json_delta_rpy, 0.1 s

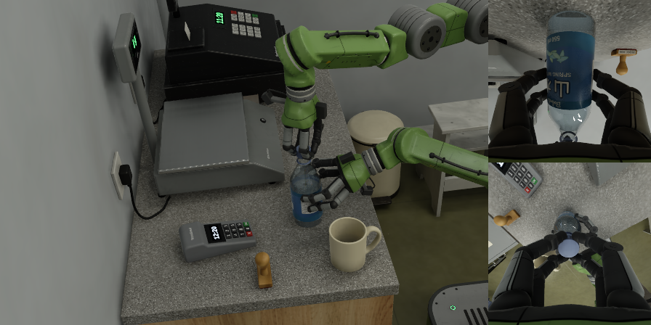R 630 72 210, 0 -4 -100, -51 -86 3, 6, tips 20 -11 144, 18 11 143, -18 7 143, -18 -8 143. L 630 73 89, 93 4 -37, -4 100 0, 60, tips 19 38 146, 18 -38 146, -18 -37 146, -18 37 146. Camera 728 1113 1031, 3 -78 -62, -99 6 -11

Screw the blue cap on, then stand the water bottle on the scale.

{"right": {"position": {"x": -0.2, "y": 0.4, "z": -0.3}, "grip": 0.00}, "left": {"grip": 0.36}}
